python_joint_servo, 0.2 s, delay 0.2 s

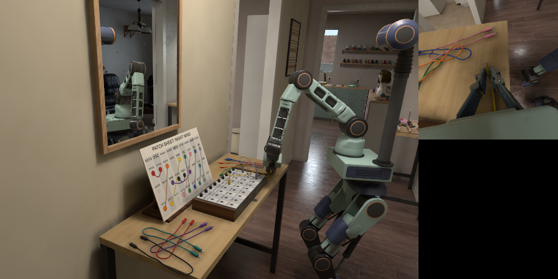R joints -5 48 10 119 -65 58 -12, 398 -100 823, -8 -71 -70, -99 13 -1, 12. Torso joints 360. Base. Camera 622 1502 1450, 8 -96 -28, -99 -9 3
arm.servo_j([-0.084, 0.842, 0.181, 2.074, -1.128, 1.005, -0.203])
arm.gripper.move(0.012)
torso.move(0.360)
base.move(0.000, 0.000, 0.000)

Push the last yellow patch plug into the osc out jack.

arm.servo_j([-0.080, 0.828, 0.184, 2.080, -1.124, 1.002, -0.209])
arm.gripper.move(0.000)
